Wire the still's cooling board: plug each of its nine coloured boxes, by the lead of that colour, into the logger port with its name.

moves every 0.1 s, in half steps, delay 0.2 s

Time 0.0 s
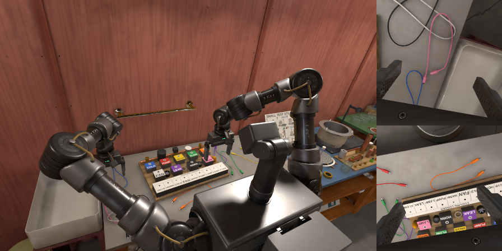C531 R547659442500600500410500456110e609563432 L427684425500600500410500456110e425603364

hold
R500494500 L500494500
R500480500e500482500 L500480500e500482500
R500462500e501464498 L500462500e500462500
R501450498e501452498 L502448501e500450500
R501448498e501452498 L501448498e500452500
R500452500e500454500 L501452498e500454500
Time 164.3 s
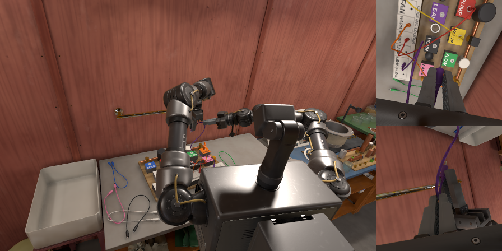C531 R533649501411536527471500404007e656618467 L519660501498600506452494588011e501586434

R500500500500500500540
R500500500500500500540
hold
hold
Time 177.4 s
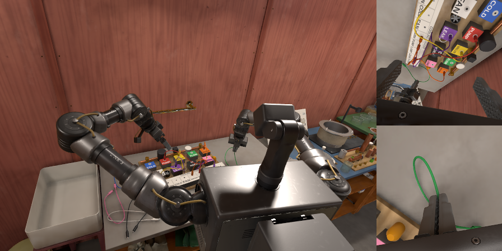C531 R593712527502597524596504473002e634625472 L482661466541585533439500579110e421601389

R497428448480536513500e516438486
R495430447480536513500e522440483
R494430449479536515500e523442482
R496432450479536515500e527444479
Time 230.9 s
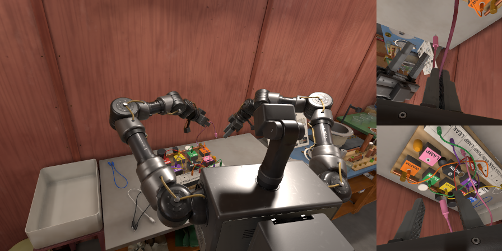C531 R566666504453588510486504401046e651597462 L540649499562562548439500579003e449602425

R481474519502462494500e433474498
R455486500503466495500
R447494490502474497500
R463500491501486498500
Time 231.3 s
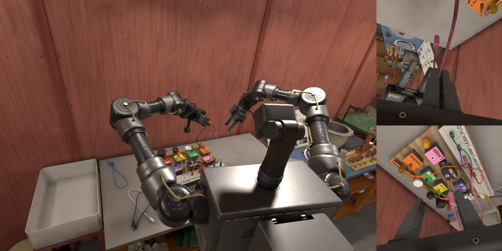C531 R568659511456590499512505401046e643591461 L540649499562562548439500579003e449602425

R484502495
R501502498500500500500
R503500499
hold
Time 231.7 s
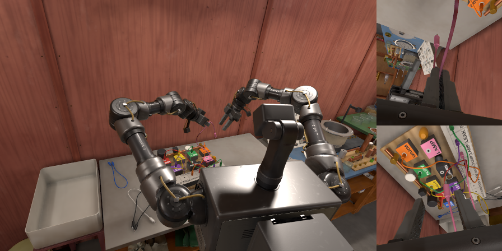C531 R561659509457590496521506402046e634590461 L540649499562562548439500579003e449602425

hold
R498500499
R498500499
R498500499 L501500498
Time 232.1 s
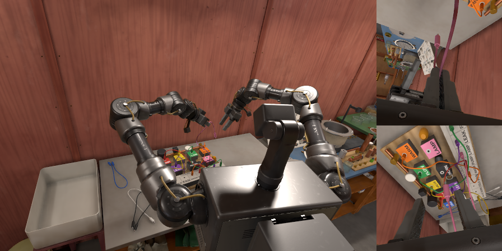C531 R561659510457590496521506402046e634590461 L540649499562562548439500579003e449602425

hold
hold
L500500500
hold
R496506495499500494500
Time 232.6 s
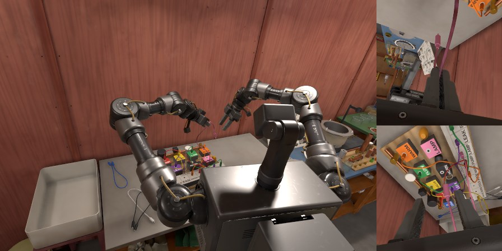C531 R561659509457590496521506402046e634590461 L540649499562562548439500579003e449602425

R486516489500500486500
R471530482499500478500
R459546479498500477500
R460554482497502482500
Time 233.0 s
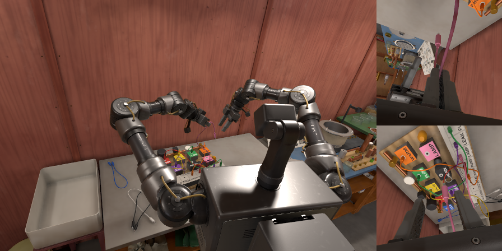C531 R560661508462593496522504402046e631590461 L540649499562562548439500579003e449602425

R467550489
R482534495
R492516497
hold
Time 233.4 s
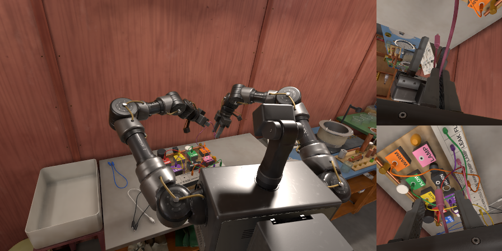C531 R552670505472596495521501402046e618593462 L539649499562562548439500579003e449602425

hold
L498500499
hold
R502500501500500500460
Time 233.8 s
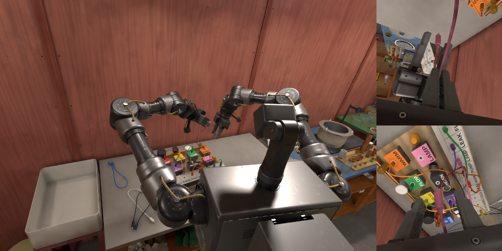C531 R552672505472596495521501402046e617594462 L540649499562562548439500579003e449602425

R502500501500500500460
R500500500500500500460
R501500498500500500472
hold
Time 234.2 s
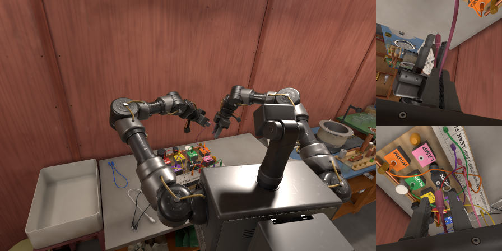C531 R552672505472596495521501402021e617594462 L540649499562562548439500579003e449602425

hold
R500500500
hold
hold
L500500500500502500540
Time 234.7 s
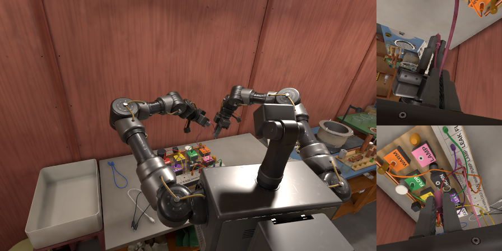C531 R552672505472596495521501402011e618594462 L540649499562562548439500579003e449602425

L500500500500502500540
L500500500500500500540
L501500498500500500540
L501500498500500500540
L500498500500500500540
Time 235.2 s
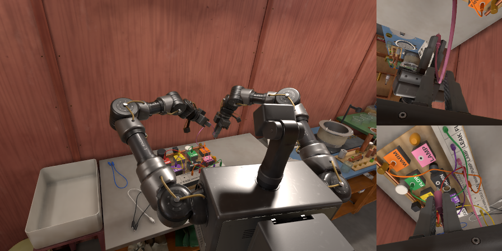C531 R552672505472596495521501402011e618594462 L540649499562562547439500579023e449602425

L500500500500500500538
hold
hold
hold
